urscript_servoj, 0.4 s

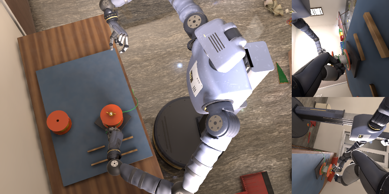R joints 64 77 -75 93 -28 83 15, 437 -287 1010, 40 75 -53, -86 51 8, 37, tips 15 21 124, 24 72 126, 6 73 126, -10 40 66, -22 39 60. L joints 45 44 -62 83 -48 56 28, 536 92 882, 53 -67 -52, 73 67 -11, 0, tips 19 -47 123, 25 -55 127, 7 -48 124, -10 -42 58, -22 -41 52. Torso joints 714. Base. Camera 429 506 2355, -7 -36 -93, -99 15 1
servoj([1.1155, 1.3435, -1.3177, 1.6183, -0.4817, 1.4525, 0.2687]) # right
rq_move(157) # right
set_thumb([0.015, 0.021, 0.124]) # right
set_index([0.024, 0.072, 0.126]) # right
set_middle([0.006, 0.073, 0.126]) # right
set_ring([-0.010, 0.040, 0.066]) # right
set_little([-0.022, 0.039, 0.060]) # right
servoj([0.7792, 0.7698, -1.0746, 1.4540, -0.8422, 0.9819, 0.4817]) # left
rq_move(255) # left
set_thumb([0.019, -0.047, 0.123]) # left
set_index([0.025, -0.055, 0.127]) # left
set_middle([0.007, -0.048, 0.124]) # left
set_ring([-0.010, -0.042, 0.058]) # left
set_little([-0.022, -0.041, 0.052]) # left
set_torso([0.714])
set_base([0.000, 0.000, 0.0000])

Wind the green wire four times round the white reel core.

servoj([1.1142, 1.3469, -1.3177, 1.6188, -0.4802, 1.4540, 0.2650]) # right
rq_move(159) # right
set_index([0.024, 0.073, 0.125]) # right
set_middle([0.006, 0.073, 0.125]) # right
set_little([-0.021, 0.040, 0.059]) # right
servoj([0.7821, 0.7722, -1.0721, 1.4464, -0.8391, 0.9910, 0.4779]) # left
rq_move(159) # left
set_thumb([0.015, -0.023, 0.124]) # left
set_index([0.022, -0.074, 0.124]) # left
set_middle([0.005, -0.076, 0.125]) # left
set_ring([-0.010, -0.040, 0.066]) # left
set_little([-0.021, -0.039, 0.058]) # left
set_base([0.000, 0.000, 0.0001])
